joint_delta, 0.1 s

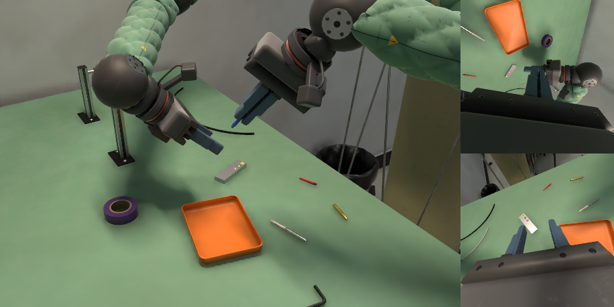R joints 58 28 -71 84 -74 106 -107, 700 -58 118, -69 20 -69, 28 96 0, 46. L joints 54 46 -62 118 66 -62 106, 727 72 232, 31 -55 -78, 56 -55 61, 3. Torso joints 791. Camera 1158 562 563, -54 -66 -53, -77 64 -1

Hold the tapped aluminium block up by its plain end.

R561484371488521529370500 L487510522481573506533497
